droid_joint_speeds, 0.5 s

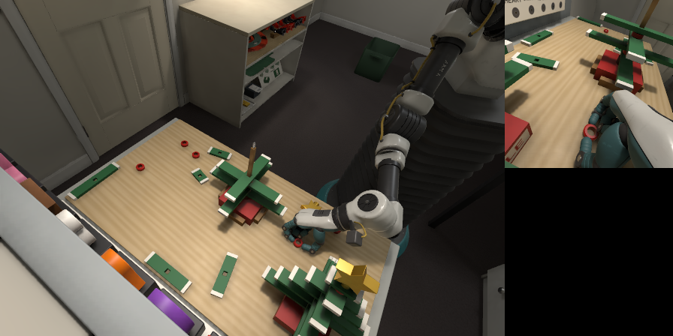R joints 33 18 48 -27 -75 120, 524 -534 12, 33 -16 -93, -44 -90 0, 11, tips 18 28 106, 18 63 108, 7 44 74, -10 40 65, -22 39 59. Torso joints 363. Base. Camera 808 -686 637, -64 0 -77, -12 99 11

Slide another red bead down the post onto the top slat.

[0.01, 0.00, 0.06, 0.01, -0.06, -0.04, 1.00, 0.000, 0.011, -0.003, 0.001, -0.012, -0.003, 0.000, 0.000, -0.008, 0.000, 0.000, -0.007, 0.002, 0.002, -0.006, 0.000, 0.000, 0.000, 0.000]
